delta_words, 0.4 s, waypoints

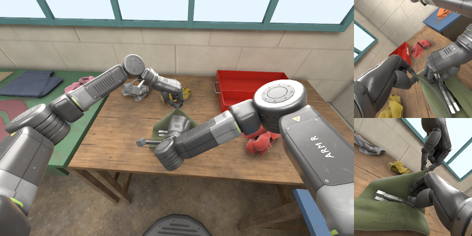R 1 506 391, 10 86 50, 18 -51 84, 10, tips 15 35 124, 21 61 125, 4 58 125, -13 58 121, -27 60 109. L -1 421 437, 25 97 -1, -97 25 1, 0, tips 13 -42 123, 16 -57 124, 7 -45 63, -10 -43 56, -22 -41 51. Base. Head 4 46. Camera 1377, 0 75 66, 100 0 0

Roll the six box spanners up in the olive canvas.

R right 1 up 1 away 7 tipaway 6 tipright 1 open 14t500492500i500505500m500508500r500508500l500509500 L up 1t505477489i505522490m500500500r500500500l501500501 B500500500 E500500
